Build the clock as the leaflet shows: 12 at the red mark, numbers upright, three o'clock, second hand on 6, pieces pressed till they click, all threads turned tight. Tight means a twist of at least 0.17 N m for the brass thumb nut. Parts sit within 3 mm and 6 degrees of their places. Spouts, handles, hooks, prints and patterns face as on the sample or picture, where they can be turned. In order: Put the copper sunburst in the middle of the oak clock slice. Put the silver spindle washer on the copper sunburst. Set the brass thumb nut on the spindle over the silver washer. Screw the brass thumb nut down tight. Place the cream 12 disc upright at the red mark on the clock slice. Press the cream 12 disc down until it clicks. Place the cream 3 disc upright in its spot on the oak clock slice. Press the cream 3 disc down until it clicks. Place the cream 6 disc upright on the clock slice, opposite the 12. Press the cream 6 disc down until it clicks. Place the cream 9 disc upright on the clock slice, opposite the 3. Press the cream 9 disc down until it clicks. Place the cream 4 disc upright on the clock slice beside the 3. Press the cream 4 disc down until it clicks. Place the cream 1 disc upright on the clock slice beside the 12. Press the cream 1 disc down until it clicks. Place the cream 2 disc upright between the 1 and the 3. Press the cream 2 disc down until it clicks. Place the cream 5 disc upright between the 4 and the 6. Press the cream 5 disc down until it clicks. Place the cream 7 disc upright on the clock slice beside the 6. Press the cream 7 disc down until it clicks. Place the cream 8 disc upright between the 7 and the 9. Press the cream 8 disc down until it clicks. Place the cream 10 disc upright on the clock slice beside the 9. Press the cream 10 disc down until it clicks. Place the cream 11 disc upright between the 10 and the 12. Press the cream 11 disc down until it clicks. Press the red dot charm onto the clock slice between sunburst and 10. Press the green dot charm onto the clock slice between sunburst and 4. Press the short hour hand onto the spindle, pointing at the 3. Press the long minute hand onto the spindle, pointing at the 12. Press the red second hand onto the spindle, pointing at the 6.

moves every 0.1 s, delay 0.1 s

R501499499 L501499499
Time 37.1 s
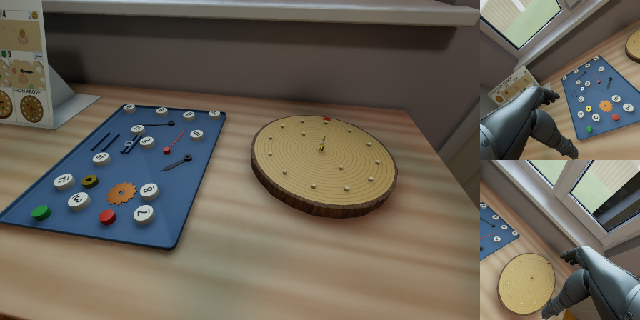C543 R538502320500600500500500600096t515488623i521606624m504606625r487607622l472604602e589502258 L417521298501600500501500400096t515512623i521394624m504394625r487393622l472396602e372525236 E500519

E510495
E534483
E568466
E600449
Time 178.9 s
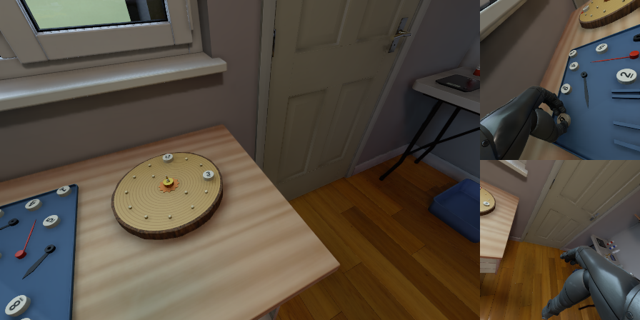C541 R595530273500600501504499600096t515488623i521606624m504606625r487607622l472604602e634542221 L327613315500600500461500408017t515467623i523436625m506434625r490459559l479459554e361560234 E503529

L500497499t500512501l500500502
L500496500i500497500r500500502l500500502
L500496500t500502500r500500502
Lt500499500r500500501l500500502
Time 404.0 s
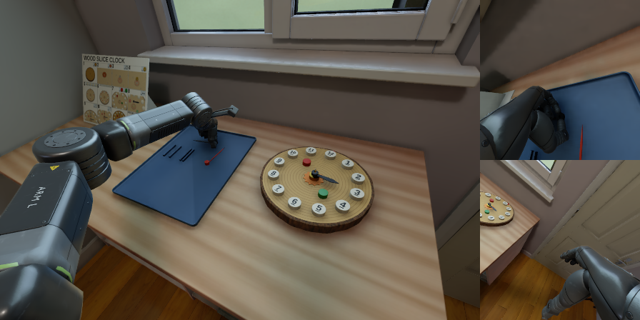C540 R605530228500600500547500589096t515488623i521606624m504606625r487607622l472604602e618542163 L461620411500600499505499400004t517468606i518441608m507457570r490460563l479461556e416560323 E529530

Li500504499m500500497r500499498
Lm500499498r500499498l500500498
Li501504498m500499498
hold
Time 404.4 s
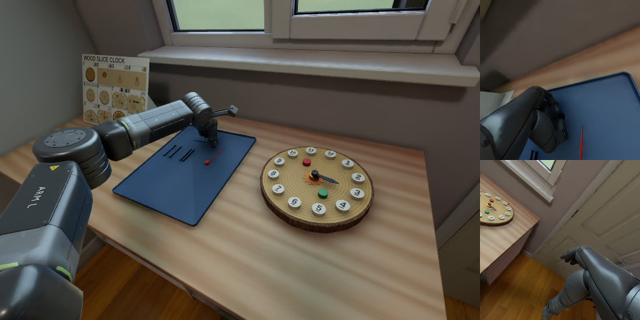C540 R605530228500600501547500589096t515488623i521606624m504606625r487607622l472604602e618542163 L461620411500600499504499400004t517467606i518441608m507456567r490459560l478460554e416560323 E529530

hold
hold
L499499498
L498499497
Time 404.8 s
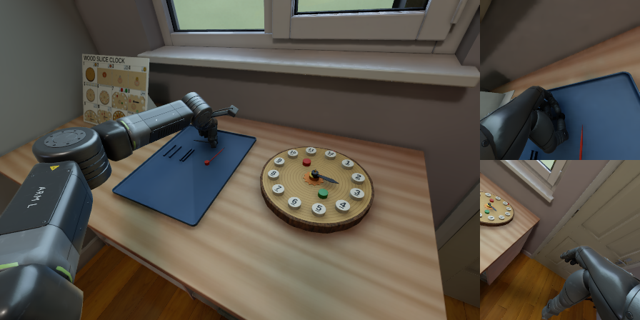C540 R605530228500600500547500589096t515488623i521606624m504606625r487607622l472604602e618542163 L461620411500600499504499400004t517467606i518441608m507456566r490459559l479460553e416560323 E529530

L497499494500502500500
L496498492500505500500e490496496
L495498490500510500500
L494499489500516500500
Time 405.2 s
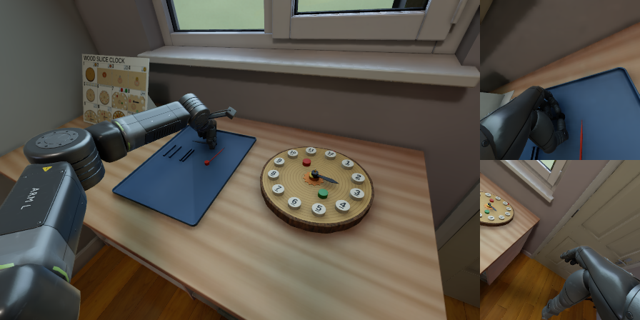C540 R605530228500600501547500589096t515488623i521606624m504606625r487607622l472604602e618542163 L460620409500600499500499400004t518467606i518440608m507456566r490459559l479460553e414560322 E529530

L494500488500525500500
L494499488500532500500
L494499488500538500500
L494499489500540499500
